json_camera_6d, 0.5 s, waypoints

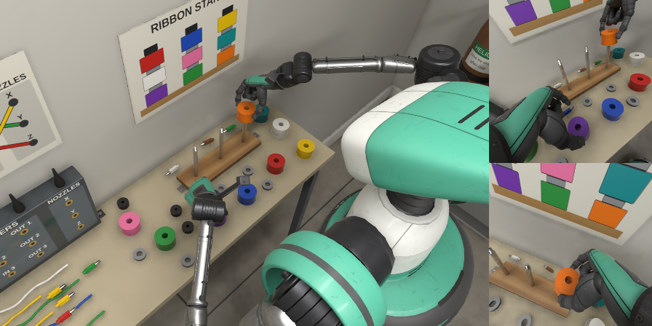R 6 -160 1271, -32 76 57, -71 -59 39, 34, tips 15 13 124, 15 79 125, 6 45 64, -10 42 57, -22 41 52. L -77 99 1156, 24 40 88, 55 69 -47, 48, tips 15 -4 125, 15 -89 126, 6 -44 74, -10 -40 66, -21 -39 60. Base. Camera 1081, 7 -60 -80
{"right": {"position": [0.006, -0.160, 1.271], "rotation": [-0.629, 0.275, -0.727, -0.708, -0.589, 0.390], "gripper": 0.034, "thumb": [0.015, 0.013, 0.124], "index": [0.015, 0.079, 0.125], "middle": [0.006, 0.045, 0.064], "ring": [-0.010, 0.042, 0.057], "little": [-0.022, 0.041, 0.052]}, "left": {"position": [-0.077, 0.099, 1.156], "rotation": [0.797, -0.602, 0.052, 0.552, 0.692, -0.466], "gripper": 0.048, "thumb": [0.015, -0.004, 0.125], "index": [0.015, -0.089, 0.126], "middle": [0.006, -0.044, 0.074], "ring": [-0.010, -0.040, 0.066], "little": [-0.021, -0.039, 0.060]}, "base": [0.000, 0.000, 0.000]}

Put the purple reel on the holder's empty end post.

{"right": {"position": [0.001, -0.105, 1.343], "rotation": [-0.629, 0.274, -0.727, -0.707, -0.590, 0.390], "gripper": 0.019, "thumb": [0.016, 0.021, 0.123], "index": [0.016, 0.071, 0.124], "middle": [0.006, 0.045, 0.064], "ring": [-0.010, 0.042, 0.057], "little": [-0.021, 0.041, 0.052]}, "left": {"position": [-0.077, 0.128, 1.189], "rotation": [0.795, -0.604, 0.057, 0.556, 0.687, -0.468], "gripper": 0.048, "thumb": [0.015, -0.004, 0.125], "index": [0.015, -0.089, 0.126], "middle": [0.006, -0.044, 0.074], "ring": [-0.010, -0.040, 0.066], "little": [-0.021, -0.039, 0.060]}, "base": [0.000, 0.000, 0.000]}
